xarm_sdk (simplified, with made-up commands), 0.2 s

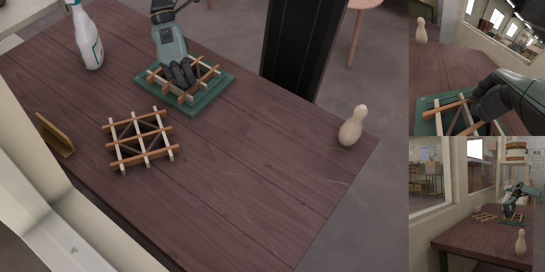R 420 -145 52, -7 22 -97, 81 58 7, 2, tips 20 45 148, 31 67 150, 9 67 149, -14 52 68. Base. Camera 1016 297 777, -50 -33 -80, -53 85 -2
arm.set_servo_cartesian([419.5, -145.0, 52.0, 175.8, -12.4, 126.4])
arm.set_gripper_position(18)
arm.move_thumb(20.2, 45.1, 147.9)
arm.move_index(31.3, 66.7, 149.9)
arm.move_middle(8.6, 66.7, 149.3)
arm.move_ring(-13.7, 51.9, 67.8)
base.move(0.0, 0.0, 0.0)

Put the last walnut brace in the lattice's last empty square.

arm.set_servo_cartesian([418.5, -144.7, 49.9, 175.9, -12.7, 126.2])
arm.set_gripper_position(0)
arm.move_thumb(21.2, 53.1, 145.4)
arm.move_index(30.3, 62.2, 148.9)
arm.move_middle(8.1, 62.2, 147.3)
base.move(-0.2, 0.0, 0.0)
